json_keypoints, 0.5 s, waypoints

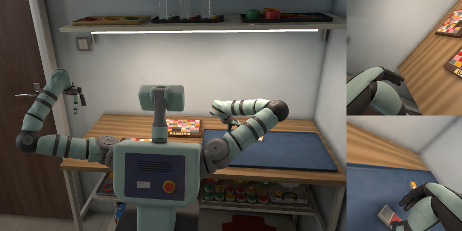R 499 -309 887, 0 0 -100, 48 -88 0, 31, tips 13 18 105, 18 61 106, 3 61 105. L 334 419 1092, 0 0 -100, -100 0 0, 81, tips 13 10 103, 18 -89 104, 3 -90 105. Base. Camera -914 -233 1643, 90 15 -41, 15 -99 -3
{"right": {"points": [498.6, -309.1, 1006.5, 486.4, -286.7, 886.5, 511.1, -331.4, 886.5], "thumb": [12.7, 17.7, 104.6], "index": [17.6, 61.3, 105.8], "middle": [3.2, 61.3, 105.2]}, "left": {"points": [334.2, 419.3, 1211.9, 283.3, 418.8, 1092.2, 383.9, 418.9, 1091.7], "thumb": [12.7, 10.3, 103.3], "index": [17.8, -89.0, 104.3], "middle": [3.5, -89.5, 105.2]}, "base": [0.0, 0.0, 0.000]}

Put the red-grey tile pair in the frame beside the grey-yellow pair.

{"right": {"points": [500.7, -308.6, 978.1, 488.6, -286.1, 858.0, 512.9, -331.3, 858.1], "thumb": [12.9, 17.8, 104.6]}, "left": {"points": [334.3, 419.3, 1211.8, 283.6, 418.9, 1092.0, 384.2, 419.0, 1091.7]}, "base": [0.1, -0.1, 0.000]}
